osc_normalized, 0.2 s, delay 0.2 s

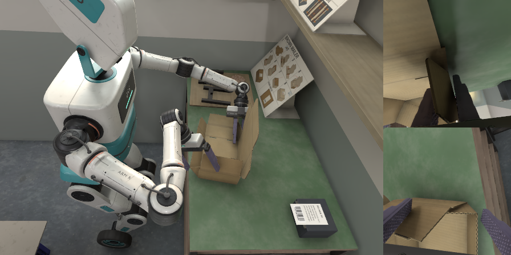R 431 -117 84, 47 -15 -87, -83 26 -50, 128. L 605 81 20, -2 -83 -55, 99 -8 8, 22. Base. Camera 372 -629 897, 1 66 -75, 100 6 6

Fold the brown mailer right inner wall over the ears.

[0.047, -0.005, 0.016, 0.000, 0.000, 0.000, -0.48, 0.003, -0.005, -0.002, 0.000, 0.033, 0.000, 1.00, 0.000, 0.000, 0.000]
